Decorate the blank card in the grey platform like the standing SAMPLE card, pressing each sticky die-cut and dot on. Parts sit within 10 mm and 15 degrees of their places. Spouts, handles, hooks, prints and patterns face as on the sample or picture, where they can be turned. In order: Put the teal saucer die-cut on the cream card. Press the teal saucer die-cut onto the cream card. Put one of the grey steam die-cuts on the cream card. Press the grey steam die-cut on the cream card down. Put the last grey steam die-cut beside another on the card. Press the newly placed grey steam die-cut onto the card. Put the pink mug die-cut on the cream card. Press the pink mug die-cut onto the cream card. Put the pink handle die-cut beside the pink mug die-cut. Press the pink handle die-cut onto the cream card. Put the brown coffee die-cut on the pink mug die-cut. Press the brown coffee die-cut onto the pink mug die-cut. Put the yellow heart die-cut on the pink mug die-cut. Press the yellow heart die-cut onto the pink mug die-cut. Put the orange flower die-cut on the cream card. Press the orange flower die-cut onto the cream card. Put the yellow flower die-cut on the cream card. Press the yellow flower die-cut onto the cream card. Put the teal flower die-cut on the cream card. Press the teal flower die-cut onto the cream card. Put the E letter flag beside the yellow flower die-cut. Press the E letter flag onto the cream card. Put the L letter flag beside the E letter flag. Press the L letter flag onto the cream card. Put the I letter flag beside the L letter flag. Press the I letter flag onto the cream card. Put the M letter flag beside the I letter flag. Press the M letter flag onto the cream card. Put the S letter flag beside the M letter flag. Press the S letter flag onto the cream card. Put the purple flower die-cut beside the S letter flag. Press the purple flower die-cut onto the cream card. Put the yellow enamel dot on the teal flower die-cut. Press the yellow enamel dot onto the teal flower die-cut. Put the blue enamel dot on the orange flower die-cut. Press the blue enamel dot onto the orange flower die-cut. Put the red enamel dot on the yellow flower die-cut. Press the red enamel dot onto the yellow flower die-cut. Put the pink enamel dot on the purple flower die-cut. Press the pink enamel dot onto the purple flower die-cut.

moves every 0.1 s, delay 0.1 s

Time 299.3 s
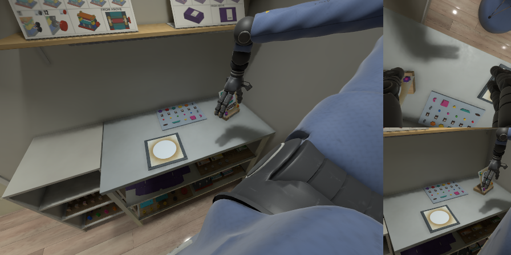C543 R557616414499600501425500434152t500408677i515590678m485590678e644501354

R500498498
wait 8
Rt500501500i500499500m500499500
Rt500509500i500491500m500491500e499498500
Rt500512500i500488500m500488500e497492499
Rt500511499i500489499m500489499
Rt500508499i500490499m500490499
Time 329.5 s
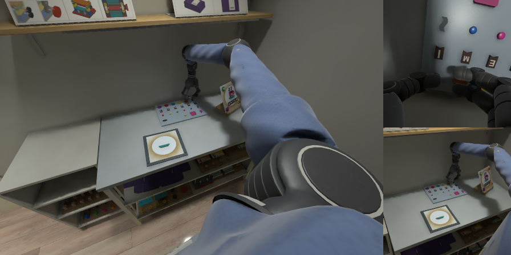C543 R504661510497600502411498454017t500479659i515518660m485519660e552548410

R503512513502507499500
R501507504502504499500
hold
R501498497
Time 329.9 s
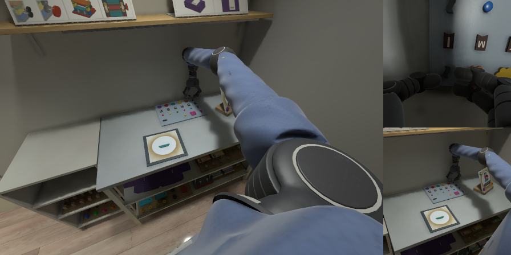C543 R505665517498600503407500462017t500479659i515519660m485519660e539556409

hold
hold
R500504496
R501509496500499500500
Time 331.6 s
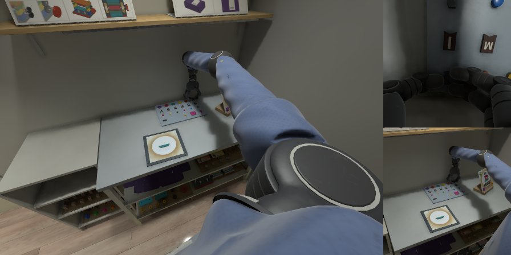C543 R505671517498600503408500461007t500483659i515513660m485512660e538559410

Ri500495500
Rt500502500i500501500m500498500
Rt500504499i500500499m500496499
Rt500505498i500499499m500495498
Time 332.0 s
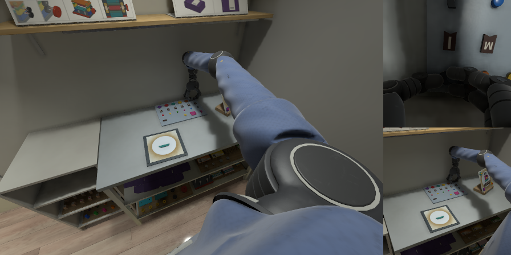C543 R505671517498600503408500461005t500482658i515508660m485512660e538559410

Ri500499499m500497499
Rt500503499i500498499
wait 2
R500497496
hold
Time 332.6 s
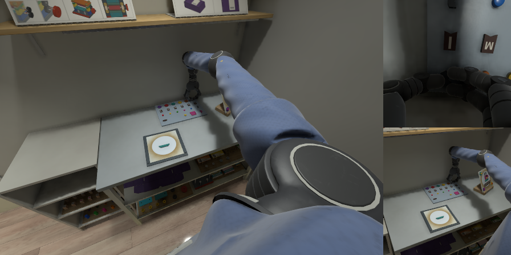C543 R506671517498600503408500461002t500485658i515509659m485509660e538559409

R501496496
R501496496i500497499
R501496496m500499500
hold
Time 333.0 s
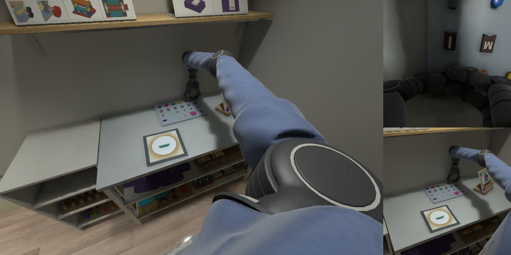C543 R506670517498600503408500461001t500485658i515510660m485508659e538559409

R501496496t500503499i500496498m500499500
hold
R501496496m500499500
Ri500495498
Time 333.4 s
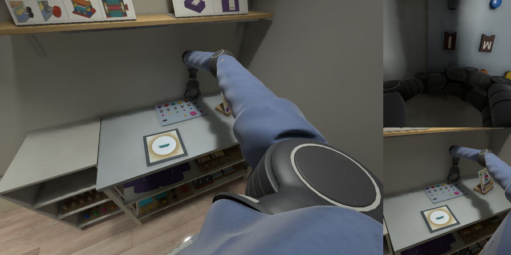C543 R506670517498600503408500461000t500486658i515509660m485507659e538558410

R500498496
Rt500504498
hold
R501498496
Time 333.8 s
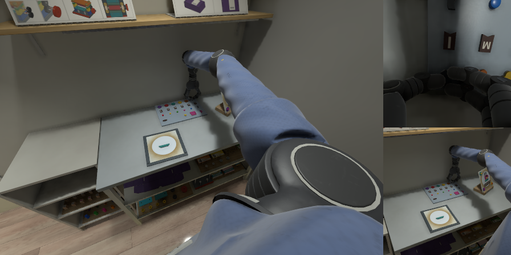C543 R505669517498600503408500461000t500486659i515509660m485507659e538558410

R502498495i500494497m500499500
R502497494
hold
hold
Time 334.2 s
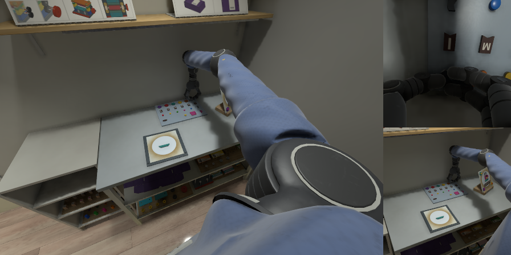C543 R506669516498600503408500461000t500486659i515509660m485506659e540558410

hold
R499490494i500495497
R497481489500501500500m500501500
R493477479500504500500t500503499m500501501
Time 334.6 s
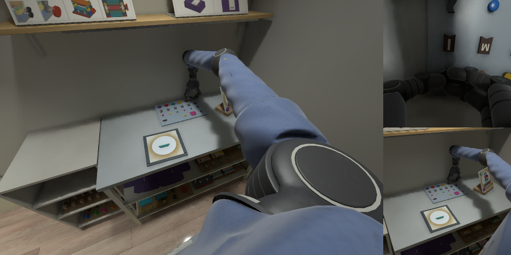C543 R506668516498600503408500461000t500486659i515509660m485506659e542556410

R489480469500506500500i500496498m500502501
R484486459499508500500t500502499e529488498
R480492453499509500500
R477496450499509500500m500499500
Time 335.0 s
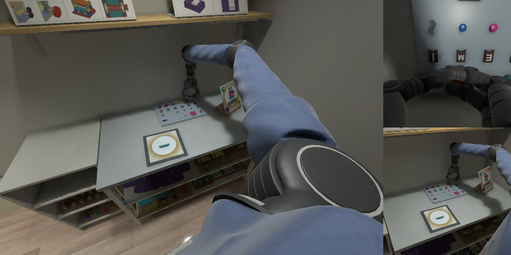C543 R500660504499600504405500469000t500486659i515509660m485507660e557548409

R477498450499509500500e514495498
R477499449498509500500e510493498
R477499448498509500500m500501500e509496498
R478499449498509500500m500501500e504497499
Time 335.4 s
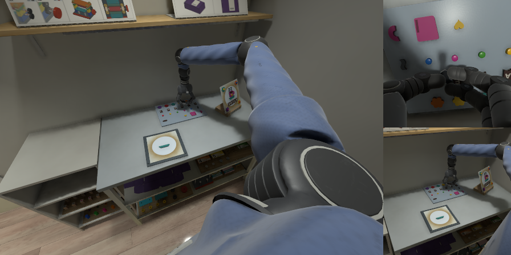C543 R491660483500600504402501483000t500486659i515509660m485507660e568545408

R478498450498509500500e501491499
R477499450498509500500e498495500
R477500450498509500500e497503501
R477499450499509500500e497504501
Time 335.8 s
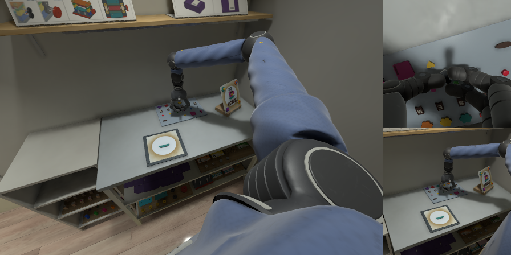C543 R481660462500600503400500496000t500486659i515509660m485507660e571541407

R477499450499509500500e495501501
R477498450498509500500e490492501
R478498450498509500500e488490501
R477498450499509500500e487497502
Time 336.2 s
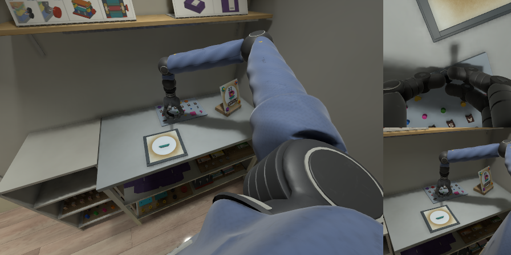C543 R471660441500600502400500510000t500486659i515509660m485507660e569540407

R478499451499509500500e486504503
R478499451499509500500e485505503
R479501452499509500500e482503502
R480503458499508500500e484504503
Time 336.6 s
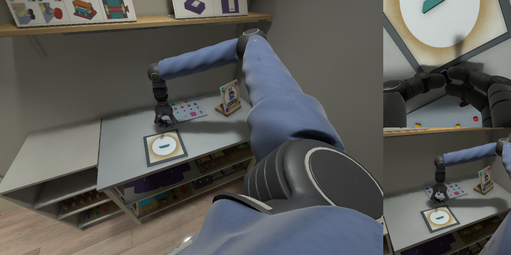C543 R462661419501600502403500524000t500486659i515509660m485507660e563540408

R483505464499506501500e484505502
R488509474499505501500e489508502
R494513483499504500500
R497507493
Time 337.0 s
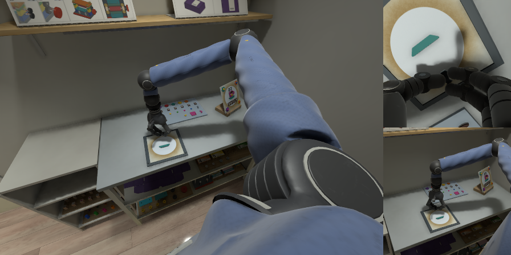C543 R455663404500600501406500533000t500486659i515509660m485507660e556541409

R499502497
hold
hold
hold
hold
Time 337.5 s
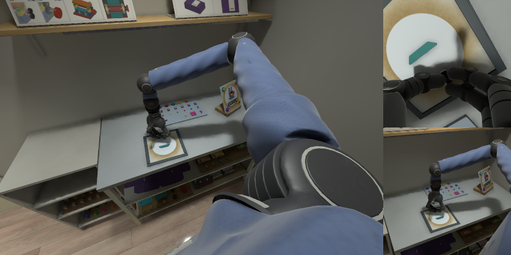C543 R454666402500600500406500535000t500486659i515509660m485507660e555543410

R500499500
R499499501
hold
hold
R500499499
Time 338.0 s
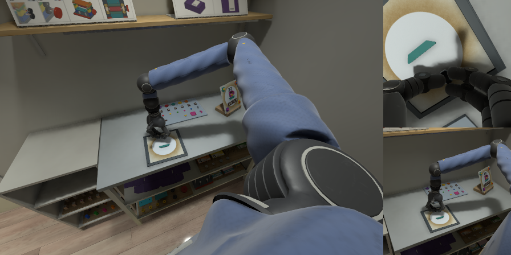C543 R454666403500600500406500535000t500486659i515509660m485507660e555543409

R499502501500498500500
R499506503500496500500
R499508502
R499507500
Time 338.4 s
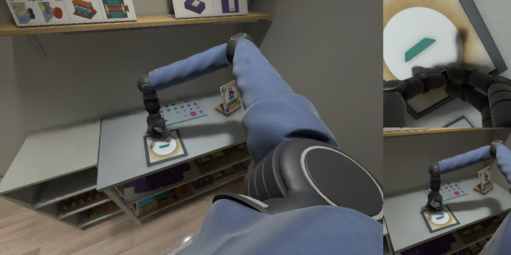C543 R453668404500600500405500532000t500486659i515509660m485507660e554543410

R499504499
R500502498t500501500i500497499
Ri500499500
Rt500499500i500501500m500501500
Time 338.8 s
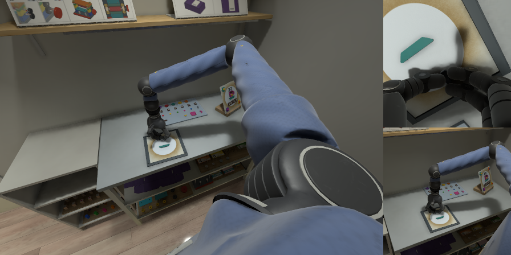C543 R453671404500600500405500532000t500486659i515509661m485507660e554545410

Rt500498500i500503500m500503500
Rt500496500i500504500m500504500
Rt500495499i500508499m500509500
Rt500497499
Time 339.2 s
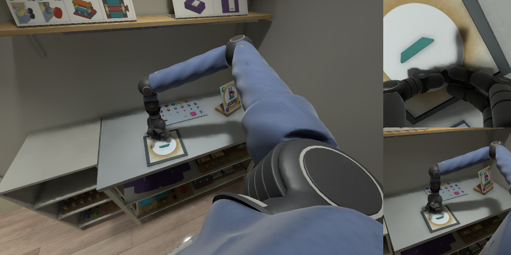C543 R453671404500600500405500532006t500483659i515512661m485511660e554545410

Ri500504500
hold
hold
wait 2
R500493499
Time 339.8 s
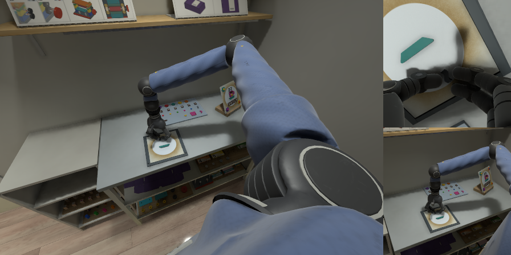C543 R453671404500600500405500532014t500481658i515518660m485517660e554545410

R499489499
R493491499501500503500
R487497500501500505500
R490502500501500503500
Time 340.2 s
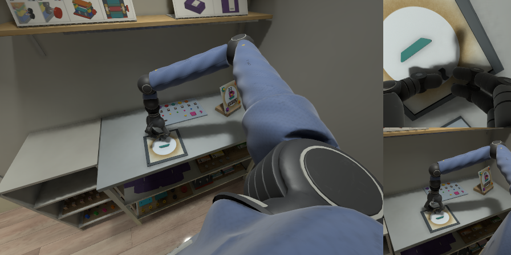C543 R451668404497600501405497532014t500481658i515518660m485517660e555544410

R496504499
R499505498e499502500
R500505499
R501502499t500500501
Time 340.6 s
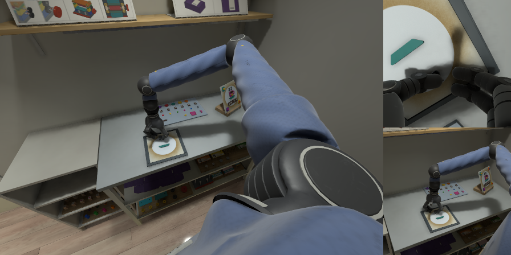C543 R449669404496600501405496532014t500481657i515518660m485517660e554544410

R500502499
hold
Rt500499503
R500500500
R501492501500498501500t500498504
R504483504500495501500t500493503i500505500m500505500
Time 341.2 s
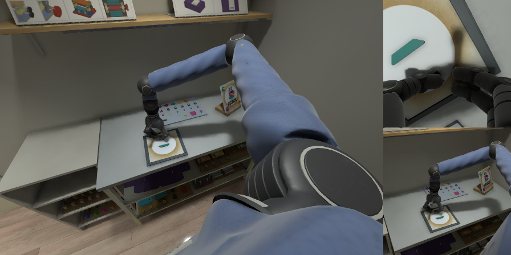C543 R449669405496600501405496531013t500482657i515518660m485517660e553544410

R509478510500489500500t500492501i500506500m500507501
R514479514500484500500t500495499
R517484519500482500500i500503500m500503500e517489497
R518489522500482500500t500500499
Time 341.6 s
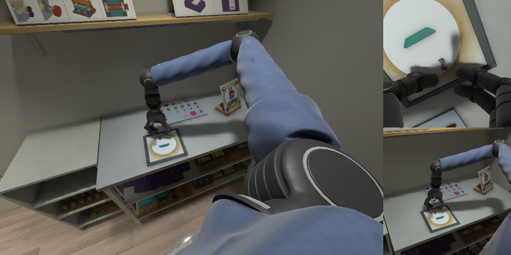C543 R453662409495600501402495517026t500474660i515523660m485523660e560541409

R518494523500482500500
R519498523500481499500
R519498523501481499500
R519498522501482500500e512497498
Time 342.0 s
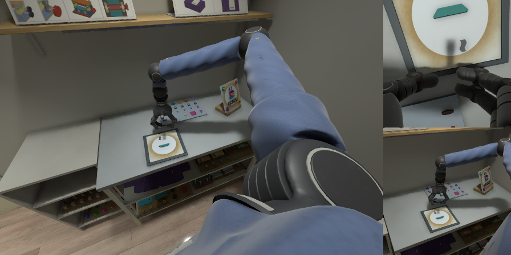C543 R461659419496600499401496488027t500474659i515524660m485524660e566538408

R520498522500482500500
R519498523500481499500
R519499523501481499500
R519499523501482500500
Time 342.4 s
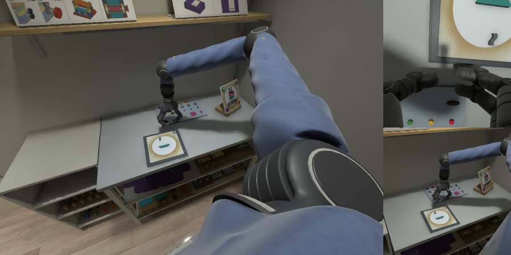C543 R470660430497600498408496461027t500474659i515524660m485524660e572538407

R520499523501482500500e508498498
R519498523501481500500e506495498
R518497522501481500500
R519498522500482499500
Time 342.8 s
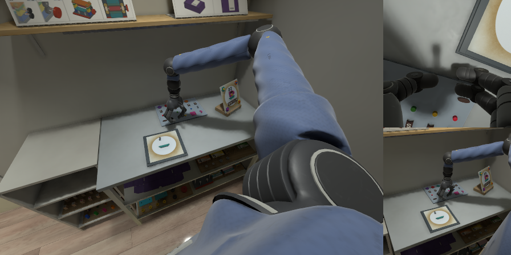C543 R478660441497600498423497437027t500474659i515524660m485524660e576536406

R520499522500482499500
R519498523501482500500
R519498523501482500500
R519498523501481500500e499498500
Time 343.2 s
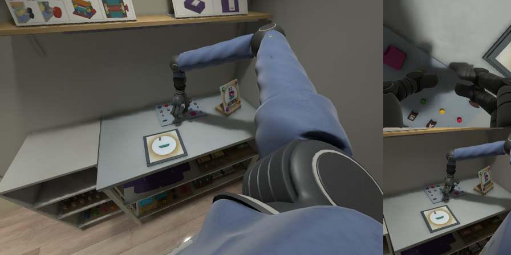C543 R486660451498600497443497418027t500474659i515524660m485524660e578535405

R519498523501481500500e498496500
R519498522501482500500
R519498522501482500500
R519498523501481500500e501510501
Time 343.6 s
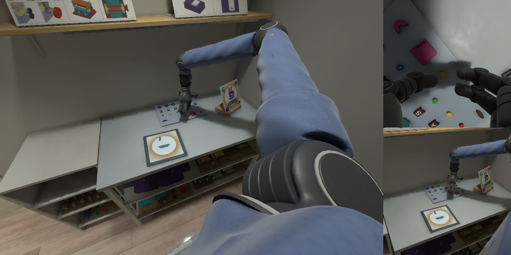C543 R495660462499600497468497405027t500474659i515524660m485524660e579534404

R519497523501481500500e501510501
R520499522501482500500
R519498522502482500500
R519498522502482500500
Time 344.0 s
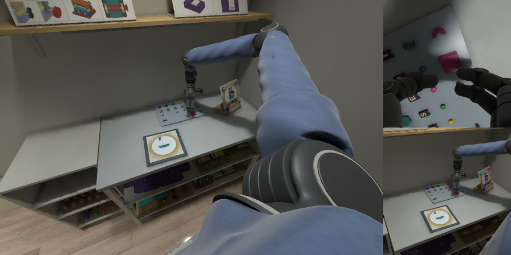C543 R503660472499600498497498400027t500474659i515524660m485524660e580535404

R519498523501481500500e494509503
R519500523501481500500e492512504
R520504522501482500500
R518505521501482500500
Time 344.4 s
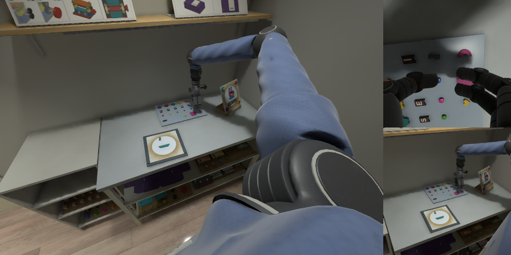C543 R512661483499600499525499403027t500474659i515524660m485524660e580537405

R514509516501484500500e490513504
R509511510501487500500e492518504
R505508505501492500500
hold
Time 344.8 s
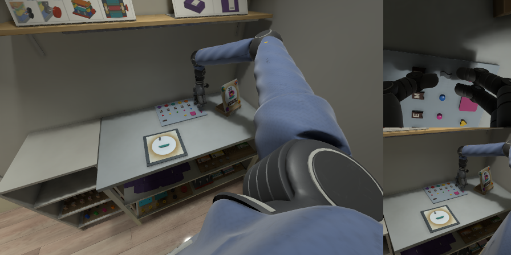C543 R518665491500600499547499412027t500474659i515524660m485524660e578541406

hold
R500497498
hold
hold
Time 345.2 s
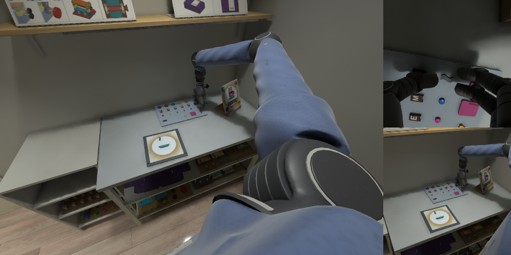C543 R518666491500600499550500413027t500474659i515524660m485524660e578542406

R499503498
R497507498501500499500
R498509498
R499507499
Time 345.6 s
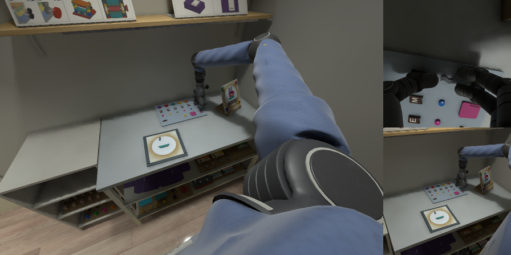C543 R518668491500600500549500413027t500474659i515524660m485524660e577543406

R500505499
R500502498
hold
hold
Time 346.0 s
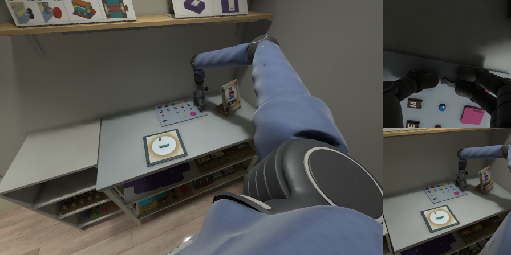C543 R518671491500600501549500413027t500475658i515524660m485524660e576544406

hold
R500500498t500505500i500495500m500495500
hold
Ri500495500m500495500
Rt500503501i500495500m500500499
